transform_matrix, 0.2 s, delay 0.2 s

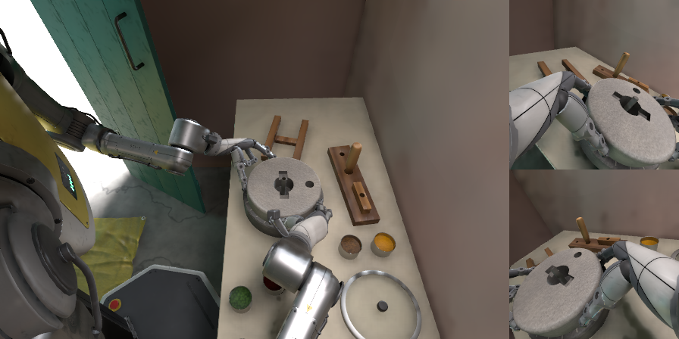R 511 -139 817, 18 73 -66, 95 -30 -6, 104, tips 8 -15 131, 26 121 131, 7 114 135, -11 44 71. L 515 20 817, 14 -74 -66, -97 -25 7, 104, tips 8 15 131, 24 -119 132, 7 -113 135, -11 -43 71. Base. Camera 209 -418 1504, 34 52 -78, 81 -58 -4
right matrix: 0.245 0.952 0.184 0.511 0.616 -0.299 0.729 -0.139 0.749 -0.065 -0.660 0.817; gripper: 0.104; thumb: 0.008 -0.015 0.131; index: 0.026 0.121 0.131; middle: 0.007 0.114 0.135; ring: -0.011 0.044 0.071
left matrix: 0.219 -0.965 0.144 0.515 -0.628 -0.252 -0.737 0.020 0.747 0.071 -0.661 0.817; gripper: 0.104; thumb: 0.008 0.015 0.131; index: 0.024 -0.119 0.132; middle: 0.007 -0.113 0.135; ring: -0.011 -0.043 0.071
base: 0.000 0.000 0.000

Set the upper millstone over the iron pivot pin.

right matrix: 0.208 0.965 0.161 0.508 0.610 -0.256 0.750 -0.121 0.764 -0.058 -0.642 0.818; gripper: 0.101; thumb: 0.014 0.023 0.137; index: 0.032 0.078 0.140; middle: 0.008 0.097 0.137
left matrix: 0.175 -0.976 0.127 0.512 -0.625 -0.209 -0.752 0.002 0.761 0.052 -0.646 0.817; gripper: 0.099; thumb: 0.013 -0.022 0.137; index: 0.034 -0.077 0.139; middle: 0.009 -0.105 0.136
